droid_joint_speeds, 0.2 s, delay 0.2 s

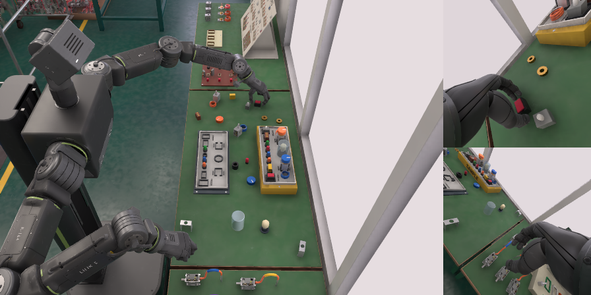R joints 122 103 -106 131 85 -70 16, 389 -365 191, 0 0 -100, 97 25 0, 28, tips 12 19 104, 20 59 106, 5 60 105, -8 34 55, -18 33 50. L joints 83 50 -105 47 117 -37 -26, 656 444 22, 0 -1 -100, -98 20 0, 38, tips 12 -14 105, 20 -65 105, 5 -65 105, -8 -34 55, -18 -32 50. Torso joints 718. Base. Camera 498 -819 1090, 0 68 -74, 100 1 1

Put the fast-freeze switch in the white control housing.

[0.00, 0.00, 0.00, 0.00, 0.00, 0.00, 0.00, 0.64, 0.000, 0.000, 0.000, 0.000, 0.000, 0.000, 0.000, 0.000, 0.000, 0.000, 0.000, 0.000, 0.000, 0.000, 0.000, 0.00, 0.00, 0.00, 0.00, 0.00, 0.00, 0.00, 0.69, 0.000, -0.009, 0.000, 0.000, 0.012, 0.000, 0.000, 0.008, 0.000, 0.000, 0.000, 0.000, 0.000, 0.000, 0.000, 0.000, 0.000, 0.000, 0.00]
